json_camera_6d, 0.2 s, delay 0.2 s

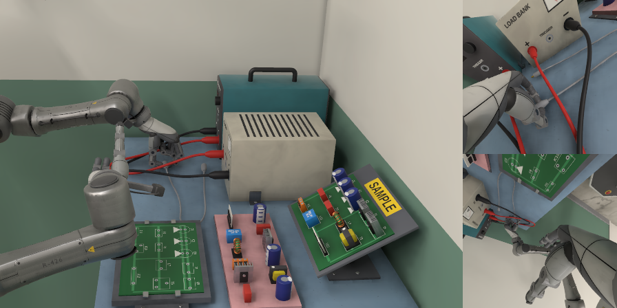R -237 -14 1242, -2 -79 62, -35 58 73, 104, tips 9 -10 133, 25 112 135, 7 113 135, -11 113 131. L -187 35 1681, -4 92 40, -97 5 -22, 2, tips 18 -39 122, 18 -66 123, 7 -48 68, -11 -46 60. Base. Camera 723, 4 -91 -40
{"right": {"position": [-0.237, -0.014, 1.242], "rotation": [0.938, 0.198, 0.286, -0.347, 0.583, 0.735], "gripper": 0.104, "thumb": [0.009, -0.010, 0.133], "index": [0.025, 0.112, 0.135], "middle": [0.007, 0.113, 0.135], "ring": [-0.011, 0.113, 0.131]}, "left": {"position": [-0.187, 0.035, 1.681], "rotation": [0.221, 0.395, -0.892, -0.975, 0.054, -0.217], "gripper": 0.002, "thumb": [0.018, -0.039, 0.122], "index": [0.018, -0.066, 0.123], "middle": [0.007, -0.048, 0.068], "ring": [-0.011, -0.046, 0.060]}, "base": [0.000, 0.000, 0.000]}

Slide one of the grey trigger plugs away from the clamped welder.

{"right": {"position": [-0.237, -0.014, 1.242], "rotation": [0.938, 0.198, 0.286, -0.347, 0.583, 0.734], "gripper": 0.104, "thumb": [0.009, -0.010, 0.133], "index": [0.025, 0.112, 0.135], "middle": [0.007, 0.113, 0.135], "ring": [-0.011, 0.113, 0.131]}, "left": {"position": [-0.210, 0.035, 1.682], "rotation": [0.286, 0.394, -0.873, -0.957, 0.072, -0.281], "gripper": 0.000, "thumb": [0.018, -0.043, 0.121], "index": [0.019, -0.062, 0.122], "middle": [0.007, -0.048, 0.068], "ring": [-0.011, -0.046, 0.060]}, "base": [0.000, 0.000, -0.001]}
